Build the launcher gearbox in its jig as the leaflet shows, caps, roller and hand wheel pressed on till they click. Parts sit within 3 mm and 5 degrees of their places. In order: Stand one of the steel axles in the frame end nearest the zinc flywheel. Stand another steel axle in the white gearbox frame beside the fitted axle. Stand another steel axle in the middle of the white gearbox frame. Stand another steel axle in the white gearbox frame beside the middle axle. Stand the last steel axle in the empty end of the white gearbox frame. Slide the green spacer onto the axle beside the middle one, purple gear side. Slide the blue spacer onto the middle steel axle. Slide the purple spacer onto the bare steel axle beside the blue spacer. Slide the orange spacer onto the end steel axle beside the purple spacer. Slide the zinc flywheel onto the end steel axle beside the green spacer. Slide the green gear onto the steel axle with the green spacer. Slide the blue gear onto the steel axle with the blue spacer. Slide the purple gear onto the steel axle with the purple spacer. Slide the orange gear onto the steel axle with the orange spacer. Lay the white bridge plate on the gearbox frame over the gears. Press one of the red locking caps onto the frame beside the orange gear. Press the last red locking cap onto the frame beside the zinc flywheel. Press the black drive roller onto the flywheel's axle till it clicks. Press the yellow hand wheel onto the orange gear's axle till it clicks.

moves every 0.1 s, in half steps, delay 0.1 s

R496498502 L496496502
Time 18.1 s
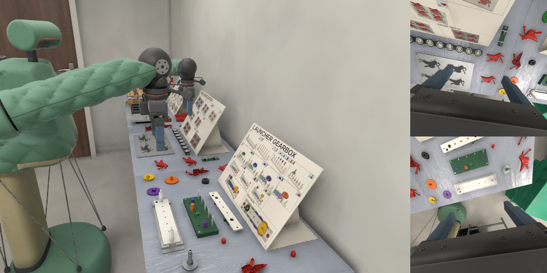C522 R469578426500600500527500404110e364554362 L482597571500600500528500404110e414557677

R496496502 B500497500
B500488500
B501477500
B501468500
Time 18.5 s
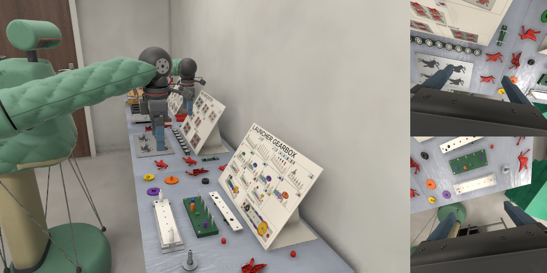C522 R470577424500600500527500404110e365554360 L482596569500600500528500404110e415557675

B501462500
B501461500
B501463500
B501470499
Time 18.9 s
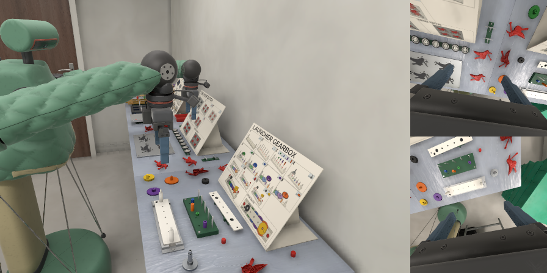C522 R475579408500600501527501404110e369553346 L487596552500600501528501404110e420557661

B501480499
B500492500
hold
hold
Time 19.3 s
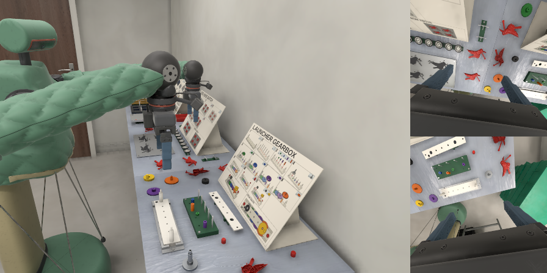C522 R477578402500600500527500404110e373554338 L489596547500600500528500404110e422557654

hold
hold
hold
hold
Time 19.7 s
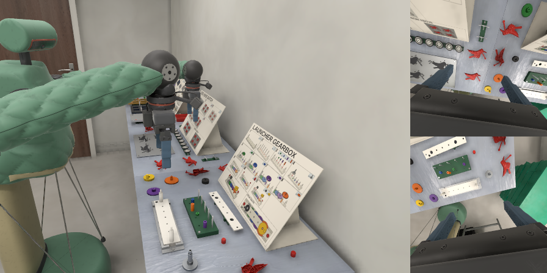C522 R477578402500600500527500404110e372554338 L489596547500600500528500404110e422557653

L497498503
hold
hold
R498500501500502500460 L497494503
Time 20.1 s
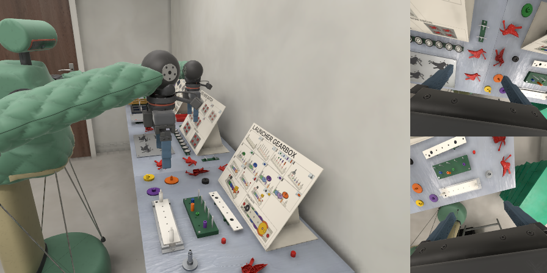C522 R477578403500600500527500404110e372554338 L489597547500600500528500404110e422557653

R510516507500516500460 L494476511
R524534518500534500460 L488454527
R541562527500554500460 L480446558
R553580533499568498460 L474452582
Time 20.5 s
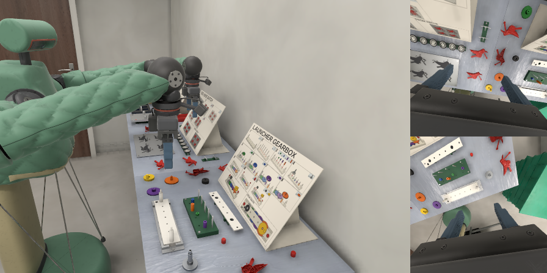C522 R480583405499600500512501401058e376558339 L488591551500600500528500404110e421555655

R556592536499574498476 L473462585e462490552
R554592537499576498500 L476470568e468488541
R553594535500574500500 L485482535e486494517
R554594532500574500500e565590536 L492492512e505504496
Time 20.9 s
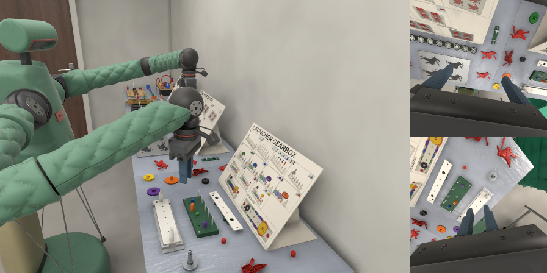C522 R492602412500600500460500408023e390580343 L484584566500600500528500404110e412552667

R554596532499572498500e559574537
R555594534499572498500
R551594534499568498500
R548592533499566498500
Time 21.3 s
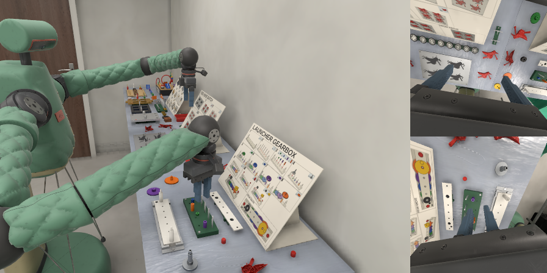C522 R504623419500600500420500440023e401596349 L483584566500600500528500404110e411552668

R537574523499550498500
R525556515500534500500
R510530508500518500500
hold
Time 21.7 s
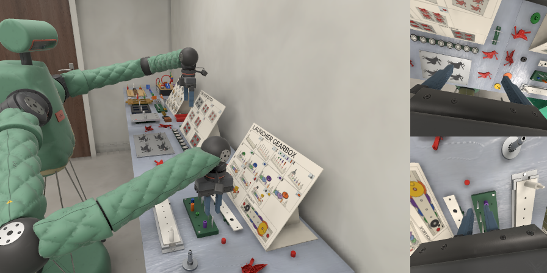C522 R512638423499600500405499469023e407607355 L483584566500600500528500404110e411552668

hold
R497494499499500498500
hold
hold
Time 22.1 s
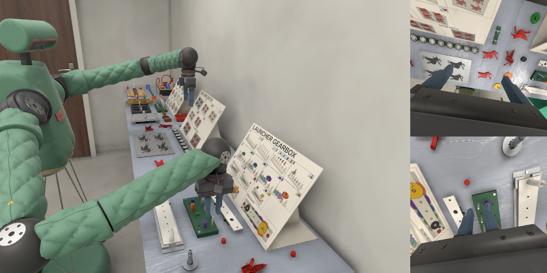C522 R512639423500600500405500470023e408608356 L483584566500600500528500404110e411552668

R496494502
R496492500 L496496500
hold
hold
L496496502
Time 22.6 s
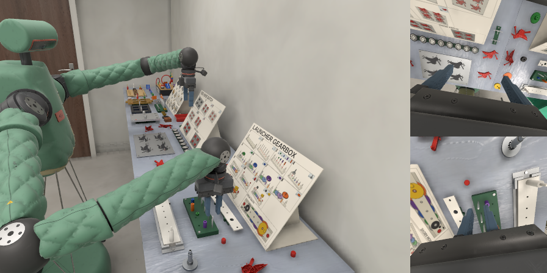C522 R512638423500600500405500470023e407608356 L483584566500600500528500404110e411552668

hold
R498502501
R498520501
R498530501
R496524502
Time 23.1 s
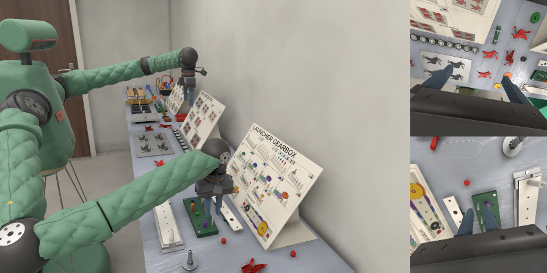C522 R512640423500600500405500470023e407608356 L483584566500600500528500404110e411552668

R496510502
hold
R498496501
R498496501500500500476
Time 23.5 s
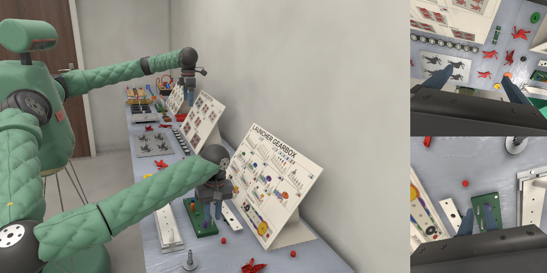C522 R512644423500600500405500470023e406609355 L483584566500600500528500404110e411552668

hold
hold
hold
hold
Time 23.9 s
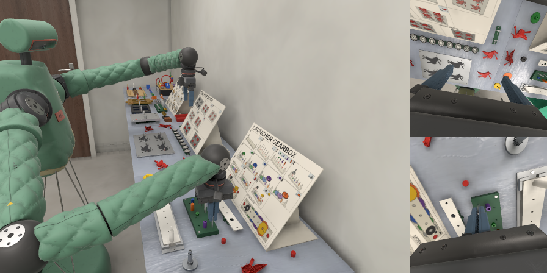C522 R512644423500600500405500470003e407609356 L483584566500600500528500404110e411552668

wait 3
R498480501
R496464500
R487444500
R471436498
R444444493
